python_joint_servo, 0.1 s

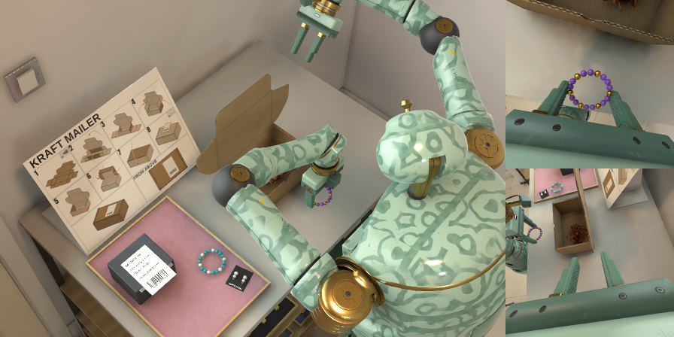R joints 122 43 -106 57 -71 106 -111, 615 -265 271, -1 65 -76, 100 2 0, 36. L joints 114 0 -105 106 -107 86 -101, 369 -62 82, 0 0 -100, 1 -100 0, 68. Torso joints 240. Base. Camera -130 735 1463, 40 -43 -81, -74 -68 0
right.servo_j([2.128, 0.750, -1.844, 0.991, -1.241, 1.846, -1.930])
right.gripper.move(0.036)
left.servo_j([1.992, 0.000, -1.839, 1.851, -1.875, 1.494, -1.767])
left.gripper.move(0.068)
torso.move(0.240)
base.move(0.000, 0.000, 0.000)

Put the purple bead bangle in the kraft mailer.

left.servo_j([2.063, 0.013, -1.780, 1.850, -1.807, 1.551, -1.814])
left.gripper.move(0.062)
